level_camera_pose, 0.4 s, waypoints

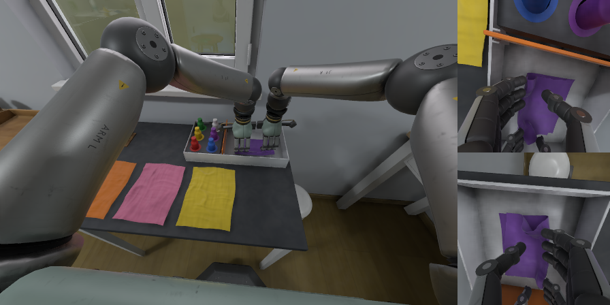R 169 508 510, 0 100 9, 7 9 -99, 26, tips 0 -22 145, 23 21 147, 0 21 146, -23 21 147. L 51 511 502, -1 100 9, -6 -9 99, 26, tips 0 22 145, 23 -21 147, 0 -21 146, -23 -21 146. Base. Head 5 48. Camera 569, 0 75 67, 100 0 0
R542627378500600509507509401026t500500500i500500500m500500500r500500500 L513628376499600509494491599026t500500500i500500500m500500500r500500500 B500500500 E500500

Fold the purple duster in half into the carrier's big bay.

R542618375500600506503506400031t500496500i500504500m500504500r500503500 L512618374500600506497494600032t500505500i500496500m500496500r500496500
